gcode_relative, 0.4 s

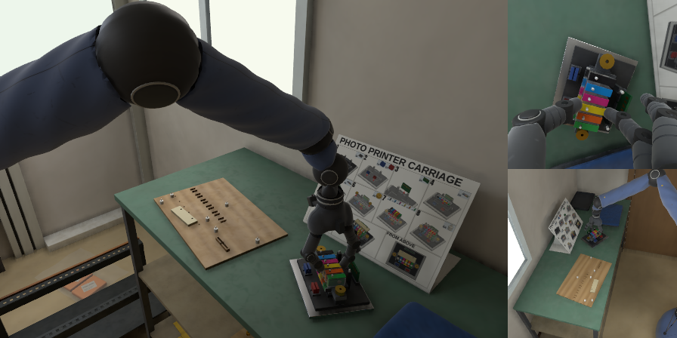R -119 -1062 82, -3 -8 -100, -7 -99 8, 66, tips 0 -28 176, 15 90 178, -15 31 181. Base. Camera -692 -567 736, 79 -39 -47, -45 -89 -1

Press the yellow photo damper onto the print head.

G91 G1 X-0.4 Y0.4 Z-2.1 A-0.2 B-0.5 C0.0 S50.8
